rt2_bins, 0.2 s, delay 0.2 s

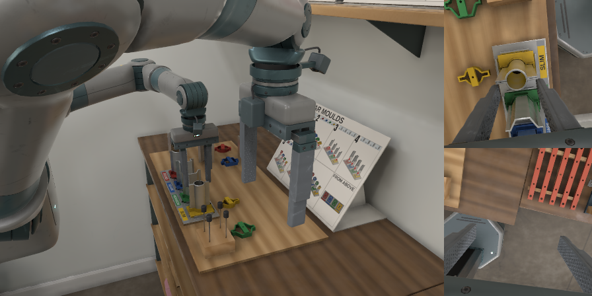R 455 -362 341, 0 0 -100, 0 -100 0, 128. L 508 120 116, 1 0 -100, -100 8 -1, 57. Base. Camera 187 -776 638, 38 83 -41, 91 -42 -2

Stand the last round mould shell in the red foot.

0 128 128 128 128 128 128 0 134 161 135 128 128 126 141 128 128 128
